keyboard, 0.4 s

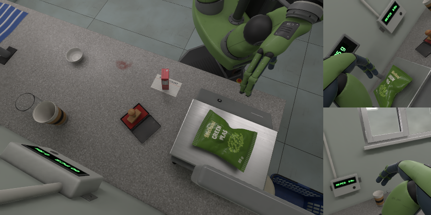R -178 349 600, 11 60 -79, -83 -39 -41, 118, tips 15 -28 141, 23 110 144, 6 110 144. L 254 437 239, 5 94 -35, 72 21 66, 118, tips 15 28 141, 23 -111 144, 6 -110 144. Camera 714, -5 94 33, 100 5 0

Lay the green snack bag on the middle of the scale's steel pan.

esc
